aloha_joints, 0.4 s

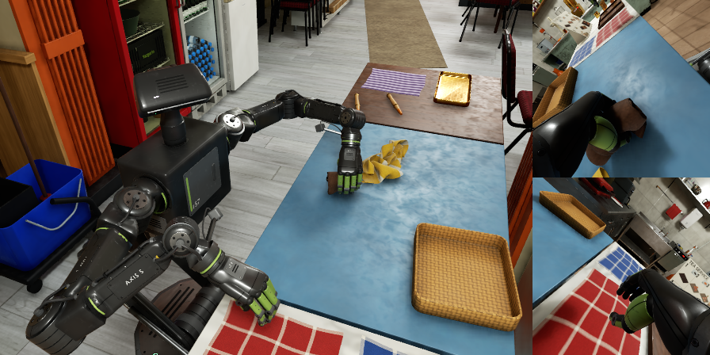R joints 63 76 -32 127 75 -82 37, 430 -299 936, 17 3 -99, 97 16 17, 34, tips 15 22 124, 21 71 125, 4 71 125, -12 72 121, -27 74 109. L joints 61 79 -53 105 114 -75 -49, 404 325 815, -1 1 -100, -32 95 1, 19, tips 15 -29 124, 21 -63 125, 4 -63 125, -13 -59 122, -27 -60 109. Torso joints 232. Base. Camera 725 -786 1661, -39 72 -58, 89 46 -3
[1.061, 1.370, -0.919, 1.828, 1.989, -1.311, -0.851, 0.20, 0.015, -0.029, 0.124, 0.021, -0.063, 0.125, 0.004, -0.063, 0.125, -0.013, -0.059, 0.122, -0.027, -0.060, 0.109, 1.093, 1.325, -0.556, 2.221, 1.313, -1.425, 0.640, 0.36, 0.015, 0.022, 0.124, 0.021, 0.071, 0.125, 0.004, 0.071, 0.125, -0.012, 0.072, 0.121, -0.027, 0.074, 0.109, 0.232, 0.000, 0.000, 0.000]

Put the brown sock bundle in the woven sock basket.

[1.118, 1.349, -0.884, 1.815, 1.996, -1.386, -0.803, 0.18, 0.015, -0.030, 0.124, 0.021, -0.061, 0.125, 0.004, -0.062, 0.124, -0.013, -0.057, 0.122, -0.027, -0.059, 0.109, 1.093, 1.325, -0.556, 2.221, 1.313, -1.425, 0.640, 0.36, 0.015, 0.022, 0.124, 0.021, 0.072, 0.125, 0.004, 0.072, 0.125, -0.012, 0.072, 0.121, -0.028, 0.074, 0.109, 0.232, 0.000, 0.000, 0.000]
